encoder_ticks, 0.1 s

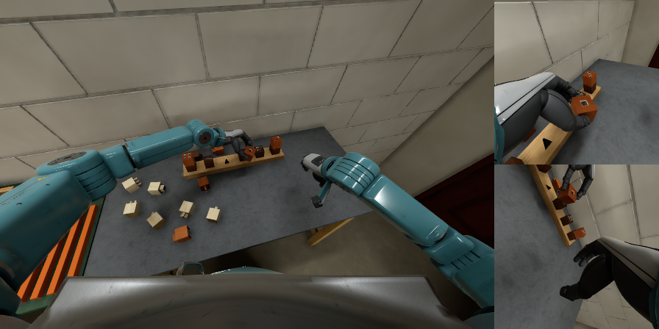R joints 22 42 -38 132 13 -89 20, 414 -229 178, 15 -35 -92, 91 41 -1, 59, tips 15 10 124, 21 84 125, 4 84 125. L joints 64 24 -81 74 71 -32 39, 549 -3 148, -17 -52 -84, -95 32 -1, 34, tips 15 -22 124, 22 -70 125, 4 -71 125. Torso joints 432. Base. Camera 107 0 641, 61 0 -79, 0 -100 0
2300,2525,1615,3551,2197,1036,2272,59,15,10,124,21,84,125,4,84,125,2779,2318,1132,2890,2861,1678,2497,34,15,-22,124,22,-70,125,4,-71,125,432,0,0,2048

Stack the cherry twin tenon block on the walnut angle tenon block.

2299,2526,1615,3551,2197,1036,2272,59,15,9,124,21,83,125,4,84,125,2707,2264,1208,2854,2586,1715,2825,20,17,-48,117,21,-53,120,4,-61,122,432,0,0,2048
